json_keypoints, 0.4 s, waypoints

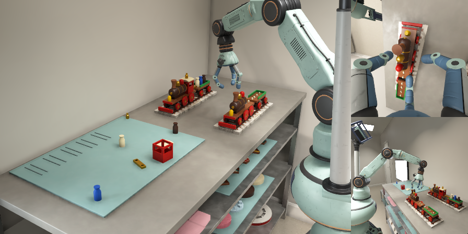R 460 -250 174, -24 9 -97, 89 -37 -26, 62, tips 0 -47 147, 32 18 139, -29 17 135. Base. Camera -189 1202 683, 50 -78 -39, -84 -54 1
{"arm": {"points": [489.0, -260.7, 290.0, 423.2, -235.4, 184.6, 496.4, -265.5, 163.5], "thumb": [0.0, -47.3, 146.6], "index": [31.7, 18.0, 138.9], "middle": [-28.7, 16.6, 135.4]}, "base": [0.0, 0.0, 0.000]}

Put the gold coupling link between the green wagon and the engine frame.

{"arm": {"points": [505.3, -156.4, 280.2, 444.6, -143.9, 173.0, 500.9, -160.6, 156.5], "thumb": [0.0, -27.9, 133.3], "index": [24.6, 14.1, 132.7], "middle": [-24.0, 13.7, 133.0]}, "base": [0.0, 0.3, 0.000]}
